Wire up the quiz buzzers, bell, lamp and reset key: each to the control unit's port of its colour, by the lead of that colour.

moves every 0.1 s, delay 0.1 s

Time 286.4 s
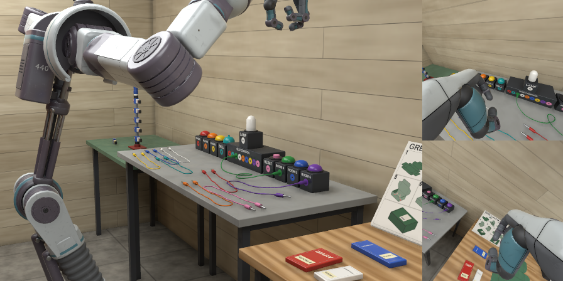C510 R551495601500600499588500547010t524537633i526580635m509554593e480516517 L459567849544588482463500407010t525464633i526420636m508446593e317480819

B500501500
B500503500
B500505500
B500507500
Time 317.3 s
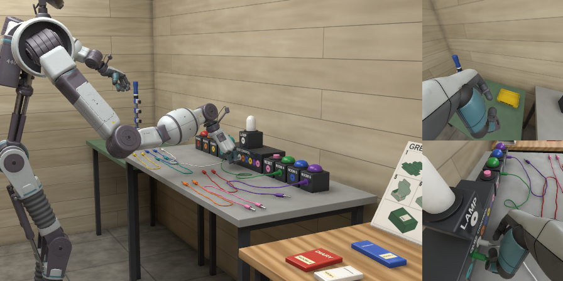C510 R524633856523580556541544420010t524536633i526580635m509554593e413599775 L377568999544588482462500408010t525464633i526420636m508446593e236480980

R482480486494500497500
R479480486493500497500
R481482488494500497500
R485488492495500498500
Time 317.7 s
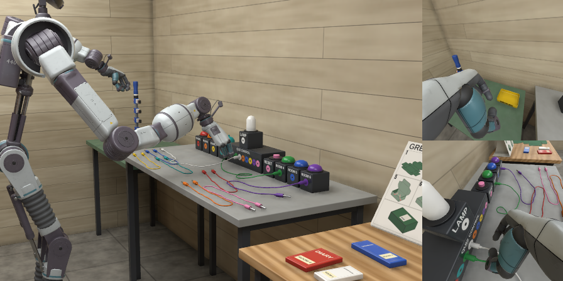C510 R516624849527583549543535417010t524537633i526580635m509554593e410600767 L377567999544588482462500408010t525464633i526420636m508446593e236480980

R492494496
hold
R501500500
hold
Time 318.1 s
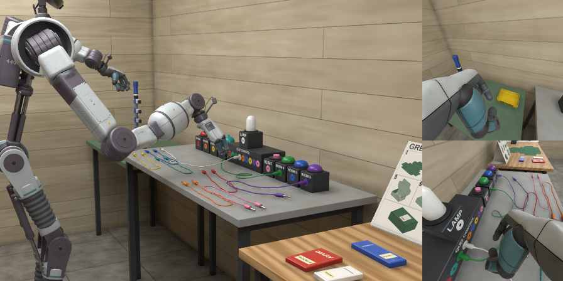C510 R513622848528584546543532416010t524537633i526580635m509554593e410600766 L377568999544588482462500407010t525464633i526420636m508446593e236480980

R500499500
hold
hold
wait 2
R493498503499496499500
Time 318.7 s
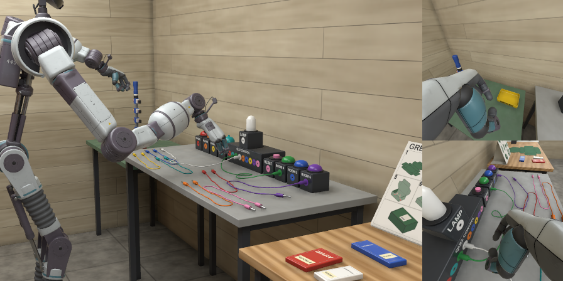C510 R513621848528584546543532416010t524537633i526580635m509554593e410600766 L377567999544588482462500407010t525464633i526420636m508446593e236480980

R486496506498491499500e498499487
R478495509498487498500e496499482
R473494511497484498500
R470494512497482498500
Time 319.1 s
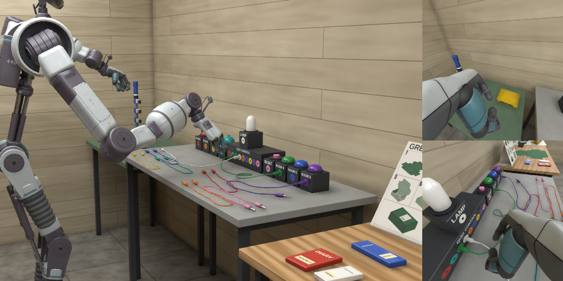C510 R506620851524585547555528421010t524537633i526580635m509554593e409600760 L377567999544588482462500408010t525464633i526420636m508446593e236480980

R470493513498481498500
R470494513498481497500
R469493514498481497500e497497479
R469493513498481497500
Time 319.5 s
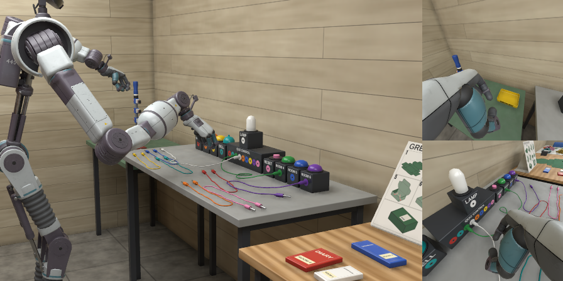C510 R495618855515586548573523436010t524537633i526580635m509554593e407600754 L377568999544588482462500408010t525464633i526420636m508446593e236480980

R470494513498481497500
R469494513499481497500
R469493514499481497500
R469495514499481497500
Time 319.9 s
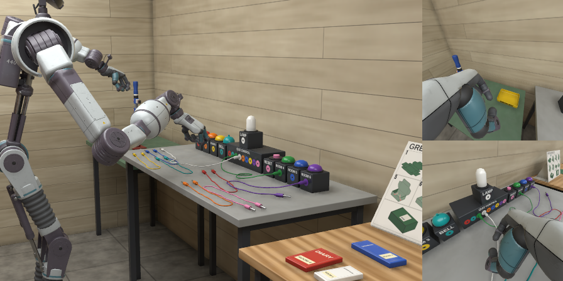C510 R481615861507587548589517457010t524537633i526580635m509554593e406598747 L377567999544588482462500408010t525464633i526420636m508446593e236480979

R470497514500481497500e500493483
R470498513500481497500
R469498513500481496500
R469500514500481496500
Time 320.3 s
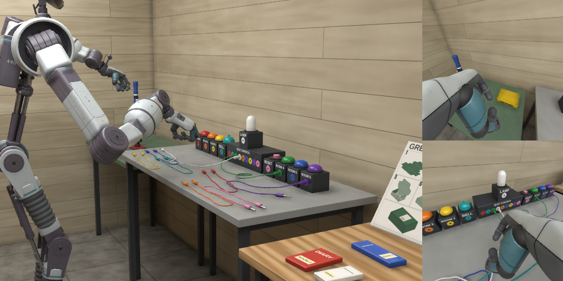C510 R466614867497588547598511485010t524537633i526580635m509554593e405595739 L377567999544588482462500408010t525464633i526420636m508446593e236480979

R469502514501481496500
R469504514501480497500
R470507513501481497500
R471508513501482497500e500493489
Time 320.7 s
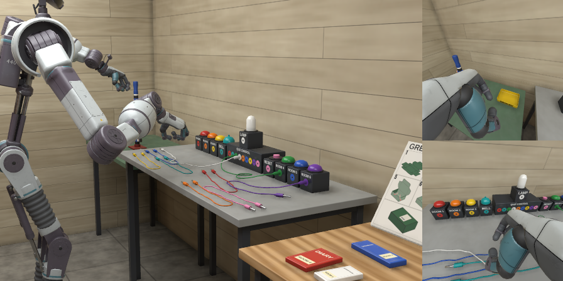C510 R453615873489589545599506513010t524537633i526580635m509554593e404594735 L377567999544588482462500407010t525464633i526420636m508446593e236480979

R472509513502483497500e500494490
R478507510502486498500
R484507506501490499500
R493502503501495499500
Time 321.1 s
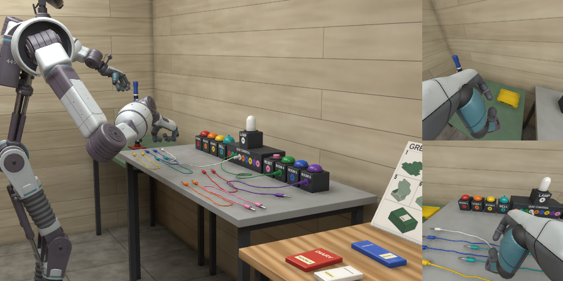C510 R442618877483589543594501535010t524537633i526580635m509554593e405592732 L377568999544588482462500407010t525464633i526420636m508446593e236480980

hold
R500501500
hold
hold
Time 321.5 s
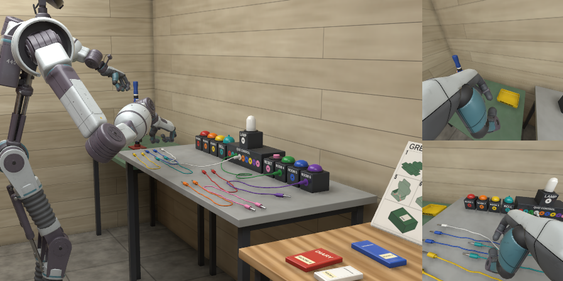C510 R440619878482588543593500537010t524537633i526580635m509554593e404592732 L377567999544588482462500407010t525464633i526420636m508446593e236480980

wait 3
R501500501
hold
R500500500
hold
R497503505501500498500t500502500i500497500
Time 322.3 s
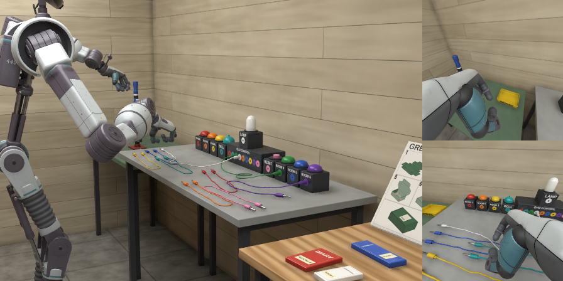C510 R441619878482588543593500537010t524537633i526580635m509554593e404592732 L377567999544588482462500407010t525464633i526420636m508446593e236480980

R492509515502500495500t500499500i500499500
R486518525503501493500t500503499i500497499m500500498
R483527532504501490500t500501500i500498500m499500500
R484535528503501491500i500499500e472527521
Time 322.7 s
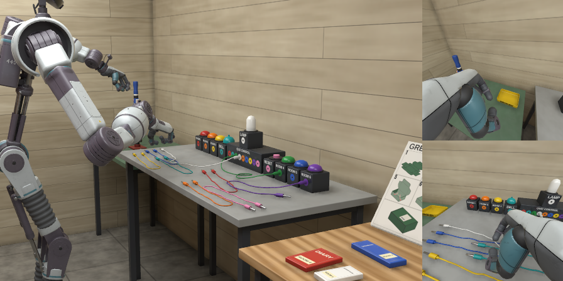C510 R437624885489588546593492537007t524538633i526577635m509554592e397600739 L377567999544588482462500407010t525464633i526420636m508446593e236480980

R490541516502501494500t501503499i501496499m500500498e476519511
R497537505t500502500i500499500m500500501e483511503
R500528500i500498500m501500500e488506500
R498516499i500501501m500500502e492503499
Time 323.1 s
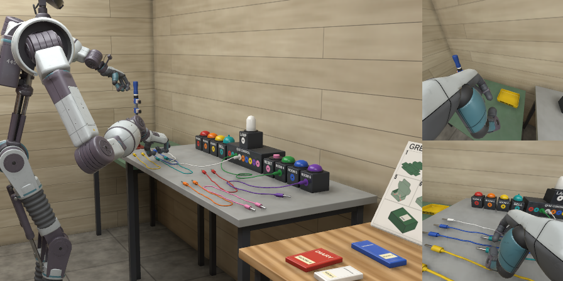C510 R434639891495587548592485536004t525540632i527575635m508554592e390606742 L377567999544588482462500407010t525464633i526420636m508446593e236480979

R494507497
R492505496
R496506498
R499507499
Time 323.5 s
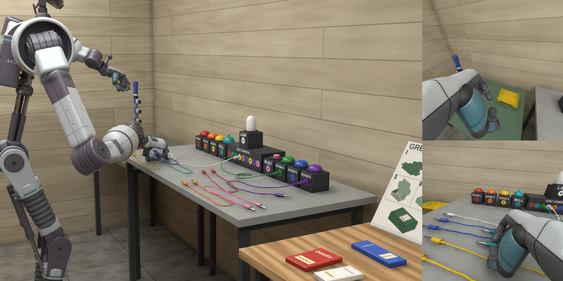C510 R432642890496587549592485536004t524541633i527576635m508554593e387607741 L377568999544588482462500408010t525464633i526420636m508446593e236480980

hold
R500505500t499499501i499501500
Rt498498502
hold
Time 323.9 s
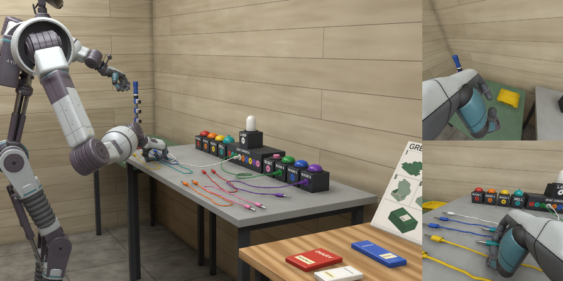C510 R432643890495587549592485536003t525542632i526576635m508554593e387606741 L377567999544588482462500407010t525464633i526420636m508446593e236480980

Rt498497503
Rt498498502i500499500
R501503501
R500503501500500501500t498497502
R499503500499500504500i500499500
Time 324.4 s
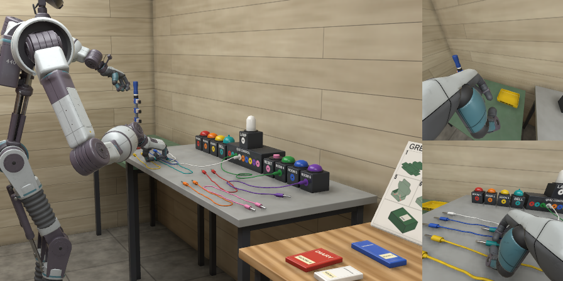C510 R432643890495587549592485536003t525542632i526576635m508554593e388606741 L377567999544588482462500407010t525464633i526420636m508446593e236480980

R497504499497500507500t498497503
R495504498496500509500t497496503
R494504497496500509500
R495503497497500508500t497494503
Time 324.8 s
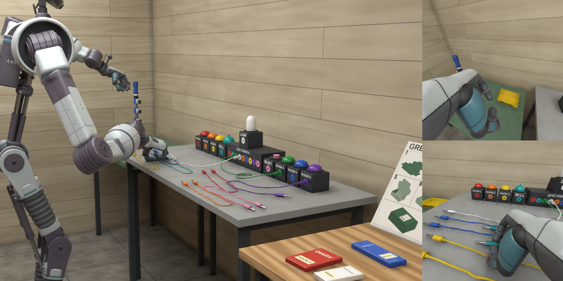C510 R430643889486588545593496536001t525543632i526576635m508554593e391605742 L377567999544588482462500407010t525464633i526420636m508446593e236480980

R497503498498500506500
R498503499t498494503
Rt498494502
hold
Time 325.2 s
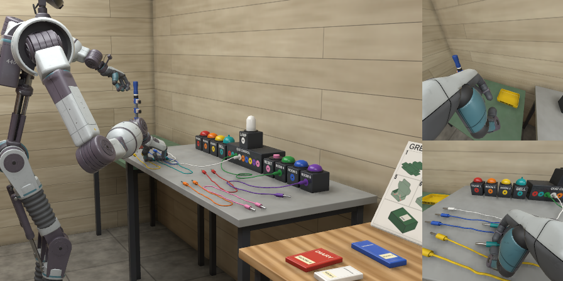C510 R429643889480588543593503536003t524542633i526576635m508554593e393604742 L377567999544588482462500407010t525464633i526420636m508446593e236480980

Rt500502501i501496500
Rt501505500i501495500
Ri500495500
Rt500501499i500498499
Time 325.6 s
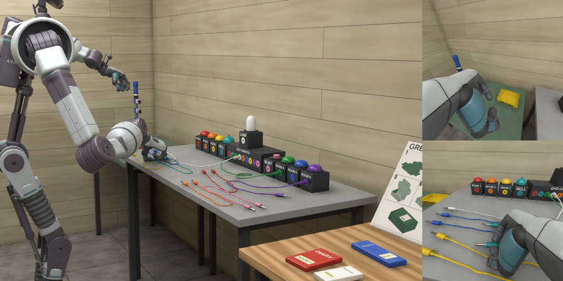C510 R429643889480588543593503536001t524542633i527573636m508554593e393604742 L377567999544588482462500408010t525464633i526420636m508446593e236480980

Rt501504498i501495498m500500497
Rt501508496i502492496m500499496
R500500500t501509496i502491496m500499496
R500494500i501492496m500500496
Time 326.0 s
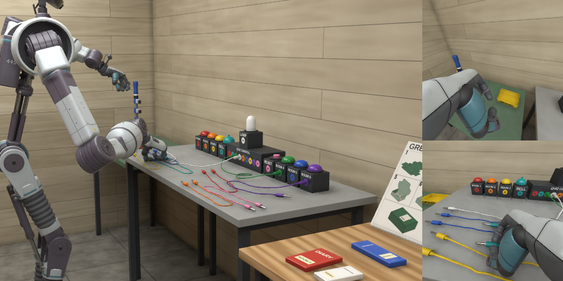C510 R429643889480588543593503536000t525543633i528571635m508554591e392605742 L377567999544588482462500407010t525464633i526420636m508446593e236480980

R500485500t500507497i500493497m500500496e508495500
R501476500500500499500t500505498i500496498m500500496
R501470499t500504499i501497499m500500496
R499464500500500499500m501500496
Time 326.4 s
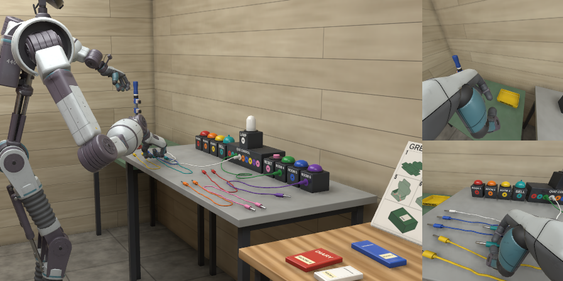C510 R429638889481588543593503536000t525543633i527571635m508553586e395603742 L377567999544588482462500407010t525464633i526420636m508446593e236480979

R499465500501500498500m501500496
R499470500t500504498m500501497e510494502
R500480500t500505498i500495498
Rt500504498i500496498m500502498
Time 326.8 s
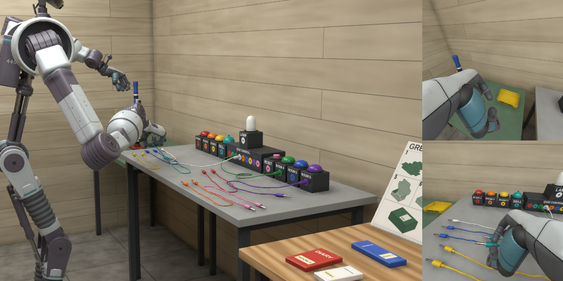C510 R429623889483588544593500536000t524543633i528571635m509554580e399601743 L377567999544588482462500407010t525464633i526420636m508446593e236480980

hold
R500500500
hold
hold
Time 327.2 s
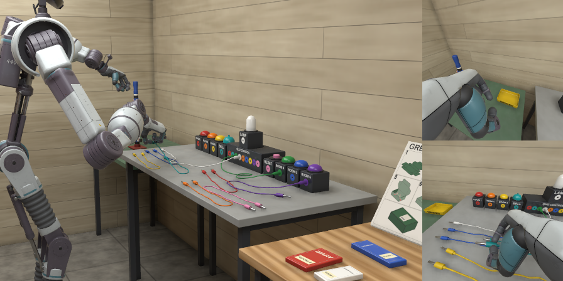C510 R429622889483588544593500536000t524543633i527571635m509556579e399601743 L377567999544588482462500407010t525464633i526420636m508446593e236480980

R506500497500504499500
R513499494500509499500
R519497491500514498500
R524496489499517497500
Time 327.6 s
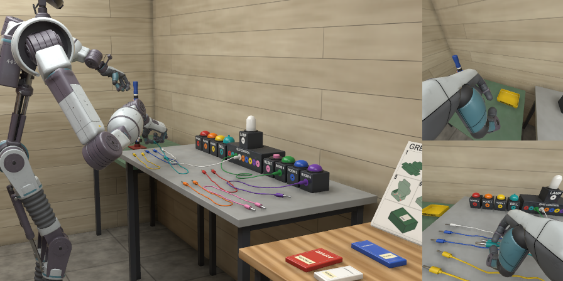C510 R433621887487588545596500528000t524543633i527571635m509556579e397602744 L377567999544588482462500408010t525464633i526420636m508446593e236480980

R527496488499519497500t501505498i501495498
R528496488499521497500t501506497i501494497e493509514
R527497488498521497500t501507497i501493497
R528497488498521497500t501508496i502493496
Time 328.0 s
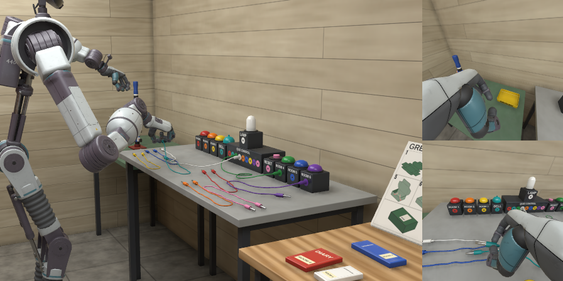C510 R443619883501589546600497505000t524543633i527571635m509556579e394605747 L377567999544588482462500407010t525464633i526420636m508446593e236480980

R528497489498521497500t501509496i502492496
R528497489498521497500
R529496489497520497500e502505525
R528497489497520498500t501509496e505503525
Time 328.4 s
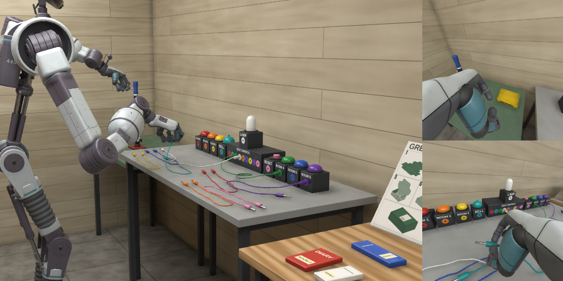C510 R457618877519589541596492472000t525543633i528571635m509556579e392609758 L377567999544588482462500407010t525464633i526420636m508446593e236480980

R529498489497521498500e505503527
R529498489497521498500e505503529
R528499490497521498500e506501530
R529500490497521498500
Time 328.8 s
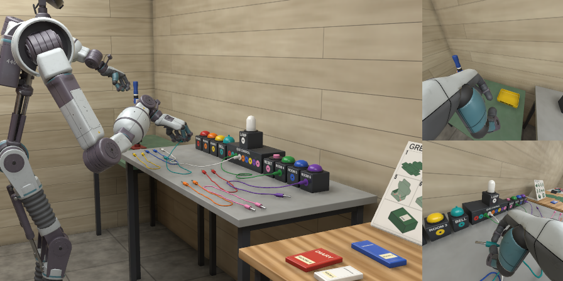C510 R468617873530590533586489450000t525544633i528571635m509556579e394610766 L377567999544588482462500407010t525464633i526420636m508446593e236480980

R529502490496520498500
R529503490496520498500
R529505490497521499500
R530506491497521499500
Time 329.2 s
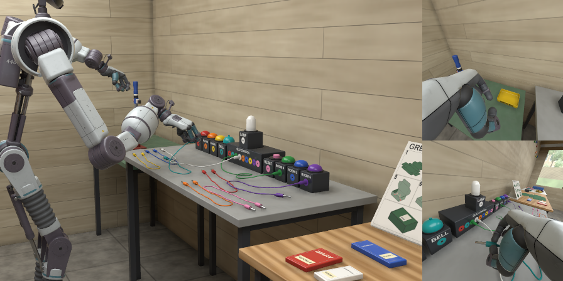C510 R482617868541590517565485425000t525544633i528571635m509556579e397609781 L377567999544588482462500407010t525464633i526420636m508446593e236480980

R531509492496520499500e507495536
R533512493496519499500e509492536
R532516496497517500500e511489534
R532517500498514499500e513487530
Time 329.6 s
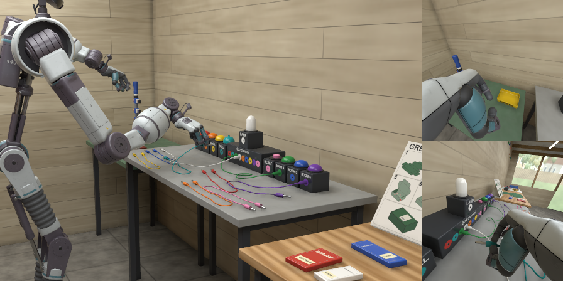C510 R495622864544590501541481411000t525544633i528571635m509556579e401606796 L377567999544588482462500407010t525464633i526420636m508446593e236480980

R529520505499509500500
R526521509499504500500
R522519510
R517516509
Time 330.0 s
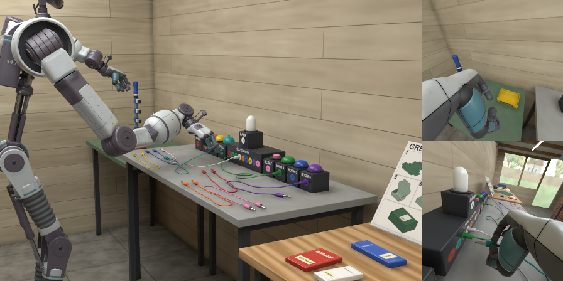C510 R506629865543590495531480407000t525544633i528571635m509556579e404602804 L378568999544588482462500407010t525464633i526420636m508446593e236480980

R510510506
hold
Rt501508497i500493497
Rt501505498i500496498
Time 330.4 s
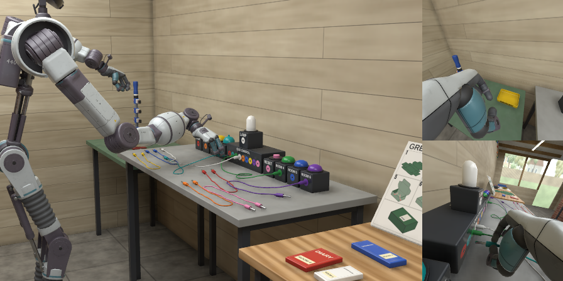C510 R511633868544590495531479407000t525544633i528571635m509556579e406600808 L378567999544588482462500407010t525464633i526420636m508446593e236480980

Rt501504498
R501500500i501496498
R505499501500497500500
R509498501500495500500
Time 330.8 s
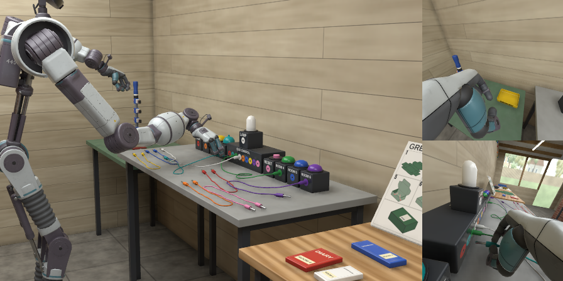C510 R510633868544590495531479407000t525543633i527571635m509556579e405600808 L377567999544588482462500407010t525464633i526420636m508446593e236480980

R510498501500495501500
R509499502500496501500
R508499503
R507500503
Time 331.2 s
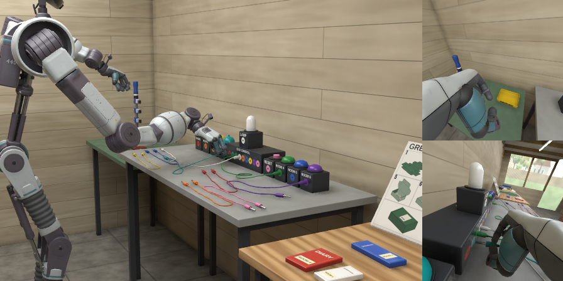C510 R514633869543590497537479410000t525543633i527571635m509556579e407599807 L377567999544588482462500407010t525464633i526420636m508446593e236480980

hold
R501500501
R500500500
hold
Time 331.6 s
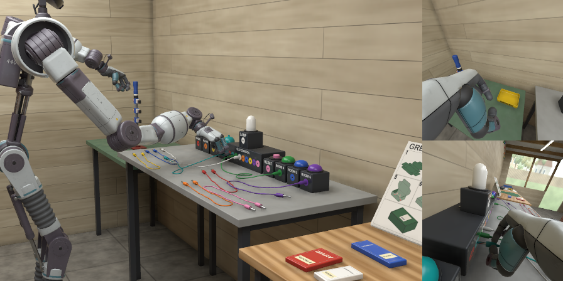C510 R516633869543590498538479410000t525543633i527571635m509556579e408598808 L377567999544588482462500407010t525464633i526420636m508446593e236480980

R501500500500500499500t501506498i501495498m500500501
R502502501501500496500t501509496i501491496m500500502
R504504503503500493500t501512494i502489494m500500501
R506504503503500493500
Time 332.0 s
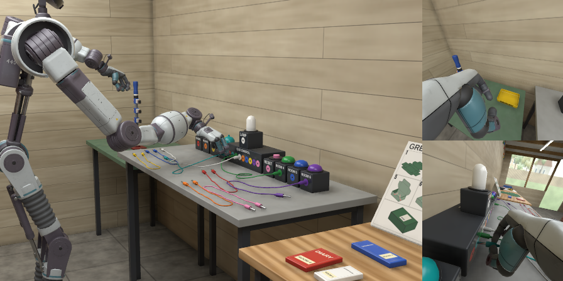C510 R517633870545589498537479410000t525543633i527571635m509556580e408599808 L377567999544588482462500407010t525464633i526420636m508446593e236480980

R507503504502500495500t501510496i501492496m500500499
R506501503t501503499i500497499
R504501502t501499500i500501500m500500501e504497499
Rm500500501
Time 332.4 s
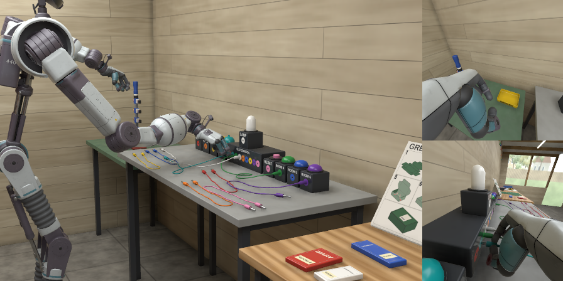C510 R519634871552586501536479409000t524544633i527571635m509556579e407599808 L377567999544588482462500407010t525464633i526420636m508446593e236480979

Rt501499500i500501500
R501500500500500500500t501499500i500501500
Rt500497500i499503500
Rt500492501i499508500m500499504
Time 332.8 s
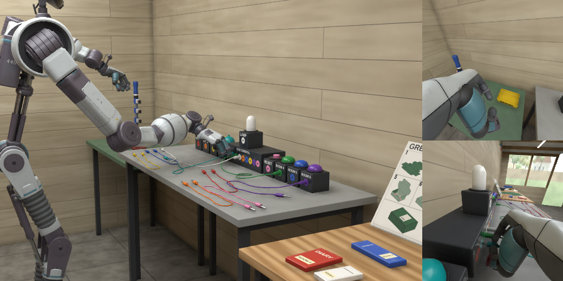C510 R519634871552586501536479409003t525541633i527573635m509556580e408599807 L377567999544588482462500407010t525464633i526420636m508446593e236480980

Rt500493500i499507500m500499507
Rt500498500i500504500m500500507
R499500499m499500507
R495501496m499499505
